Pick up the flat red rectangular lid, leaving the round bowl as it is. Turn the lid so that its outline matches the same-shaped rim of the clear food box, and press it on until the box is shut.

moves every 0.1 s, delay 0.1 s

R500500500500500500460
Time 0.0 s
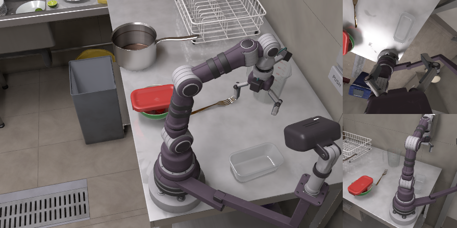C549 R555676415500600500584500446092e511644404

R497501507500502500460
R492503517500504500460
R485506530500507500460
R478509542500510500460
R471512550500513500460
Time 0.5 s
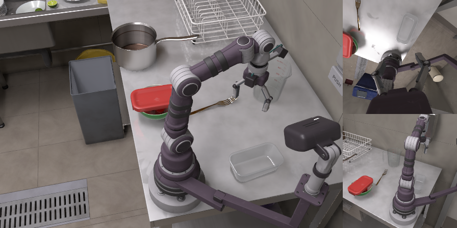C549 R552677421500600500581500442068e510644404

R465515555500515500500
R460518555501516500500
R456520554501516500500
R453521551501516501500
R451522549500516501500
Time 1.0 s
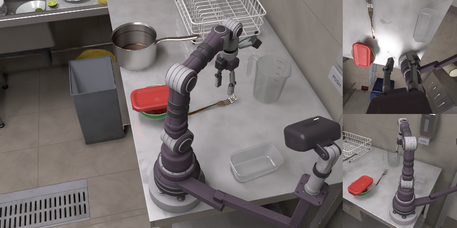C549 R537684443501600500567499426033e508644405

R449524546500516500500
R447526543501516500500
R445529538501516500500
R444531534501516501500
R443534529501516501500
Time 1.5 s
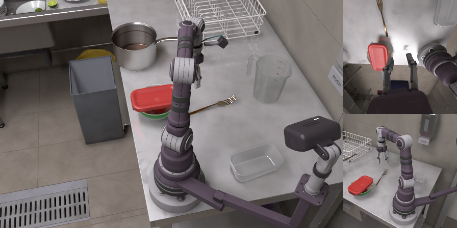C549 R516695461501600499549499413033e510645414

R443537524501516501500
R446539519501516501500
R450540513501515501500
R458536508501513501500
R467530504500510501500
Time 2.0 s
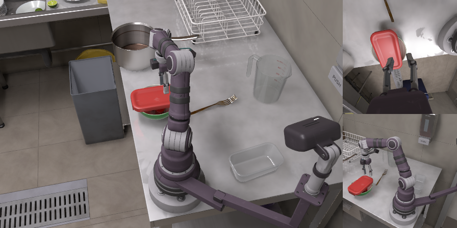C549 R495711469501600500529499404033e508650427

R479521501500507501500
R489512500
R495505500
hold
hold
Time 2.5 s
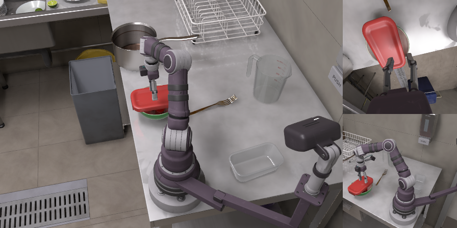C549 R488718470500600500521500402033e506654432

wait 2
R503505500
R506511500
R508517500
R508521500
R506521499
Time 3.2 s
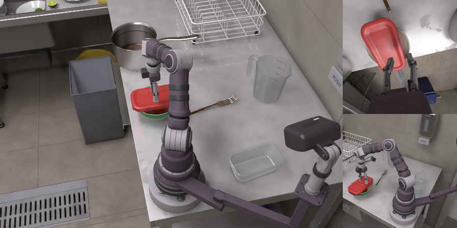C549 R489721470500600500521500402033e507655433

R504520499
R502516500
R501514500
R500510500
R500506500
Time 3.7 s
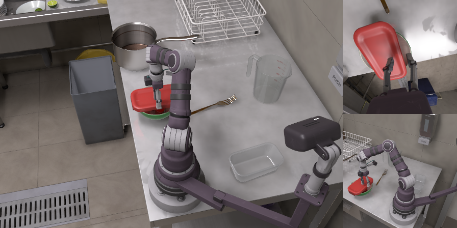C549 R491729470500600500521500402033e509657435

R500503500
hold
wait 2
R500500500500500500467
hold
hold
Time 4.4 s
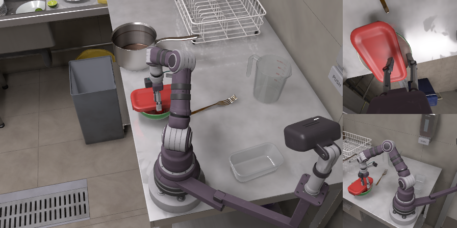C549 R491730470500600500521500402033e509658436

hold
hold
hold
hold
hold
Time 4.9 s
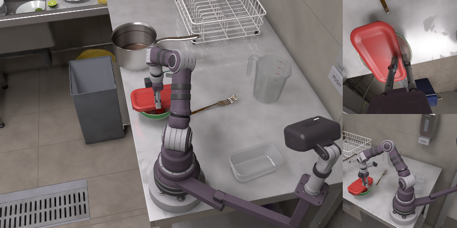C549 R491730470500600500521500402012e509658436

R500499500
R500491500
R502481499
R509469496500499499500
R520463490500498499500
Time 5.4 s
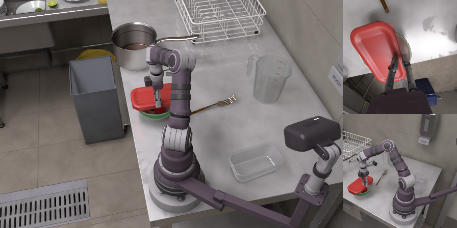C549 R491728470500600500521500402011e509657435

R536468481500497499500
R550479473499497499500
R559489466498497498500
R562494461498497498500
R562498458498497498500
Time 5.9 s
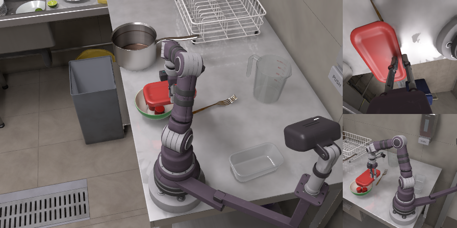C549 R505716462500600500525500403011e513648421

R561500456498497498500
R559502454498497499500
R558503453499497499500
R556505452499497499500
R555507451499497498500
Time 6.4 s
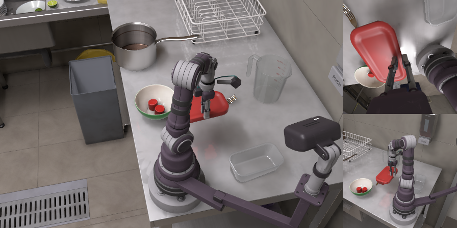C549 R530716444502600498529498404011e511644409

R551509452499497498500
R545510455498497498500
R536509463498497498500
R527508471
R517505481
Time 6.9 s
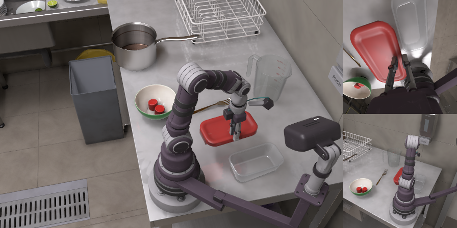C549 R550720426504600498533496406011e515645406

hold
hold
hold
hold
hold
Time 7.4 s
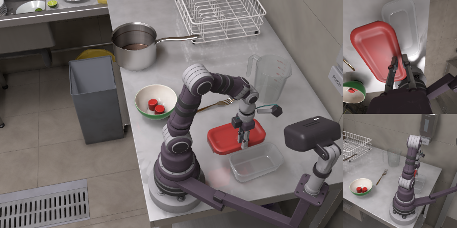C549 R554721421505600497534495406011e518645406

hold
R506501496500500499500
R512503490499500497500
R518504485498500495500
R521505482497500494500
R521506481496500494500
R520507482496500494500
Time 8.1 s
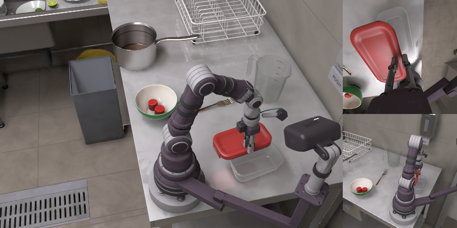C549 R559722417509599495533492406011e520646406

R516512485497500495500
R513516489498499496500
R509515493498500498500
R508511497
R509506500
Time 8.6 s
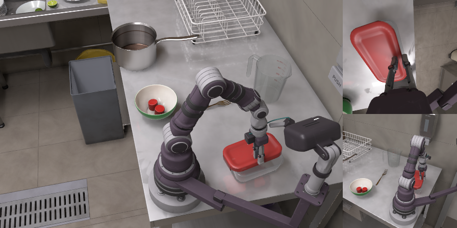C549 R566727411515598491533486407011e525648406

R510503502499500501500
R510503502498500503500
R508504502497500506500
R506505501497500507500
R505505499498501507500
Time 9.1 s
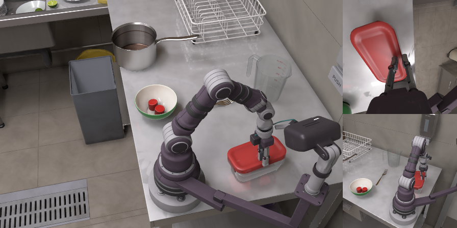C549 R569729411512599488533485407011e530650408

R505504495499501505500
R505503492501500503500
R504504491503500502500
R503505492506500502500
R502507494508500503500
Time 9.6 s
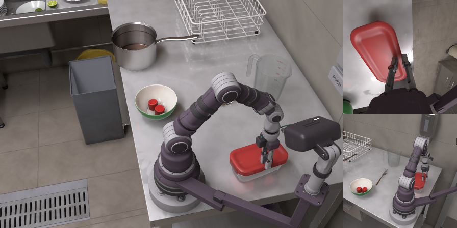C549 R571731410505599488534487407011e534653407

R502508495509500504500
hold
hold
hold
R500500500501500500500
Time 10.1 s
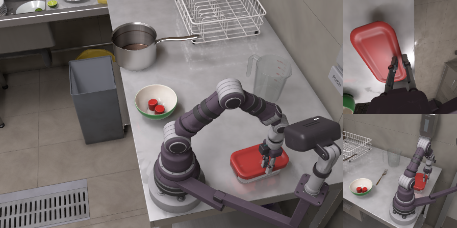C549 R572734408501600497534497406011e536654404

hold
hold
hold
R500502500
R500504500
R500506500
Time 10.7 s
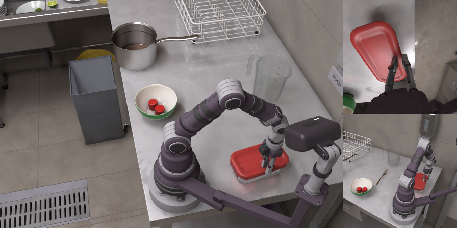C549 R572734408501600498534498406011e536654404

R500506500
R500506500
R500506500
R500506500
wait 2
R500502500
R500499500499500500512
R500498500
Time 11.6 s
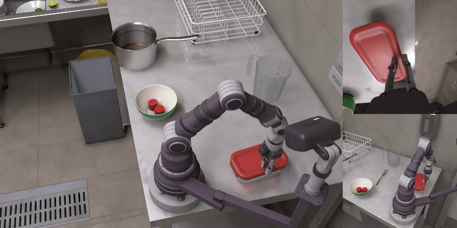C549 R572735408501600499534498406011e537655404

hold
R500499500500500500500
R500498500500500500509
R500493500
R499486500501500500534
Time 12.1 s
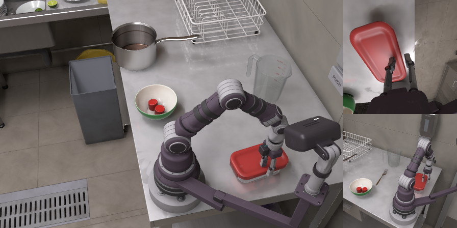C549 R572734408501600498534498406027e537655404

R499475500
R498464500
R496457500
R494456499501500501500
R493462499
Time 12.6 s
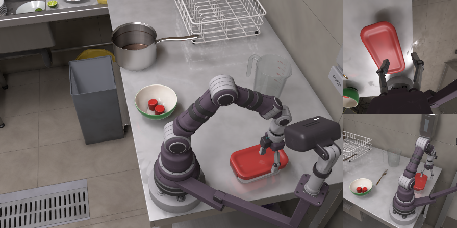C549 R571721408501600499534499406061e529649403

R493470499
R494481500
hold
R499497500
hold
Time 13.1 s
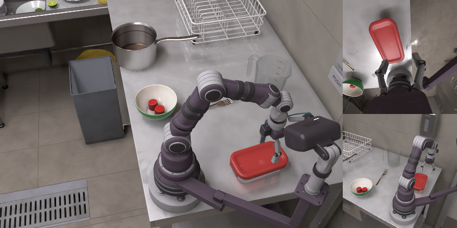C549 R569712407500600500534500406061e525647403

hold
hold
hold
hold
hold
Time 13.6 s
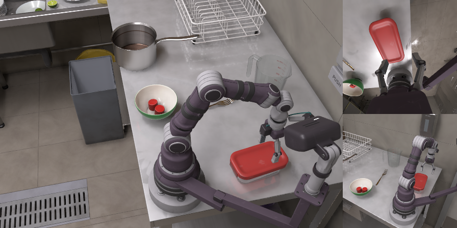C549 R569712407500600500534500406061e525647403

hold
hold
hold
hold
hold
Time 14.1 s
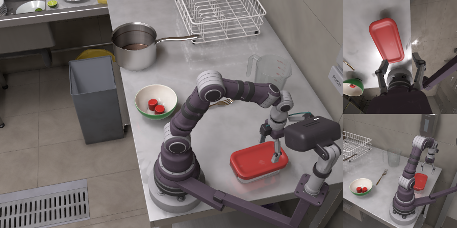C549 R569712407500600500534500406061e525647403

done
